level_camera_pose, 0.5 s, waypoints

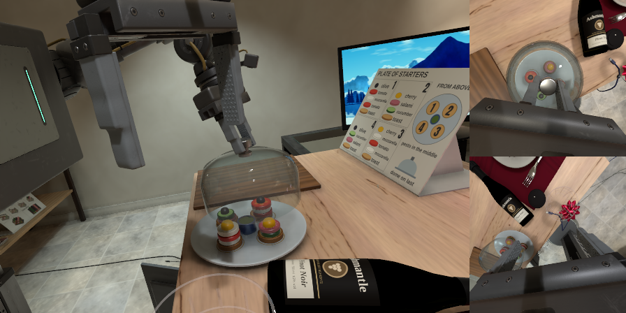R -45 43 236, 0 100 0, -61 0 -80, 110. L -4 148 544, 29 94 -19, -55 0 -83, 31. Base. Camera 349, -5 30 95, 99 15 0
R489511309500600500439500420110 L499537386529594481445500417031 B500500500

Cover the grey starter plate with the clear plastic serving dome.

L494538386528594481444500417023
